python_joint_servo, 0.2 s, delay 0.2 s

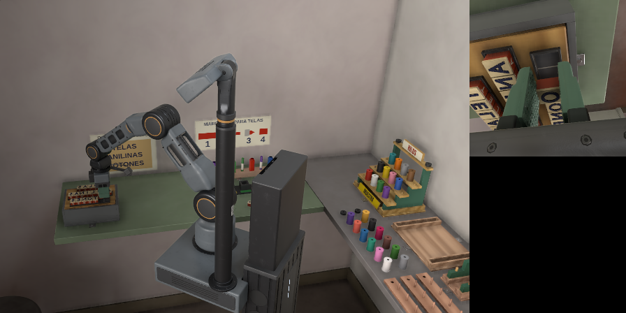R joints 1 34 93 0 53 138, 553 -6 117, -1 1 -100, -66 76 1, 23. Torso joints 526. Base. Camera -564 1139 1095, 39 -79 -47, -89 -45 3
arm.servo_j([0.014, 0.593, 1.629, 0.008, 0.926, 2.408])
arm.gripper.move(0.023)
torso.move(0.526)
base.move(0.000, 0.000, 0.000)

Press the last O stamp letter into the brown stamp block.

arm.servo_j([0.013, 0.622, 1.634, 0.008, 0.891, 2.409])
arm.gripper.move(0.000)
